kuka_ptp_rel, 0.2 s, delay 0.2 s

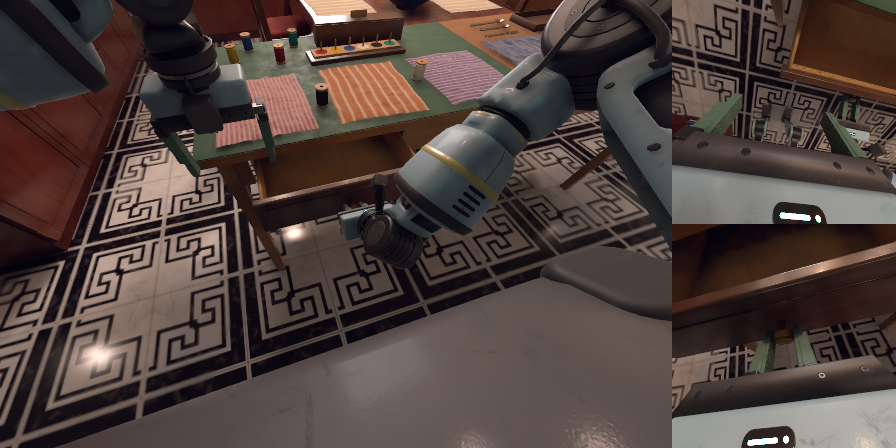R joints 143 21 -145 128 -163 76 -41, 534 -159 689, 81 -1 -59, -1 -100 0, 25. L joints 139 18 -88 86 102 -96 69, 548 54 884, 0 0 -100, 0 -100 0, 110. Torso joints 245. Base. Camera 230 -21 1130, 52 -16 -84, -30 -96 0

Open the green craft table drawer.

R: PTP_REL {A1 0.58, A2 0.89, A3 0.65, A4 0.94, A5 1.50, A6 -0.92, A7 -1.15}
R: GRIP(0.8)
L: PTP_REL {A1 0.15, A2 -0.01, A3 0.08, A4 -0.03, A5 0.08, A6 -0.12, A7 0.01}
SET_torso({t1 -1.2})
